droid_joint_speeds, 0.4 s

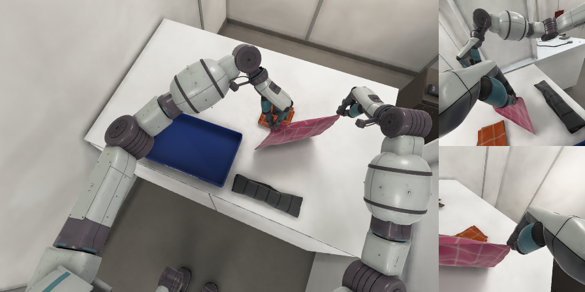R joints 99 36 -43 68 72 -69 0, 971 -252 1052, 4 24 -97, 92 37 13, 0, tips 11 56 151, 27 58 153, 9 56 78. L joints 108 19 -63 62 113 -83 -41, 823 -52 1050, -28 -18 -94, -6 98 -17, 0, tips 19 -50 154, 25 -67 156, 9 -56 78. Torso joints 406. Base. Camera 404 -83 1847, 30 20 -93, 45 -89 -4

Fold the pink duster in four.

[-0.09, 0.19, -0.05, 0.26, -0.01, -0.01, 0.08, 1.00, 0.000, 0.000, 0.000, 0.000, 0.000, 0.000, 0.000, 0.000, 0.000, -0.05, 0.06, -0.08, 0.28, -0.02, 0.16, 0.16, 1.00, 0.000, 0.000, 0.000, 0.000, 0.000, 0.000, 0.000, 0.000, 0.000, -0.004, 0.000, 0.000, 0.000]
